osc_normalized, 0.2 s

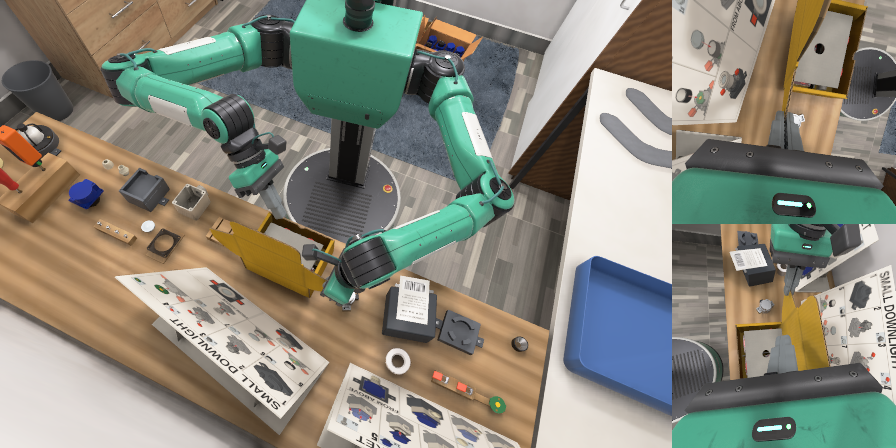R 618 -31 296, 37 52 -77, 93 -14 35, 0. L 704 106 193, -6 -32 -95, -98 18 0, 2. Base. Camera 965 153 964, -47 -8 -88, -26 97 5

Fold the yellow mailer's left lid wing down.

[0.186, 0.000, 0.197, 0.032, 0.210, 0.001, 1.00, 0.000, 0.000, 0.000, 0.000, 0.000, 0.000, 1.00, 0.000, 0.000, 0.000]
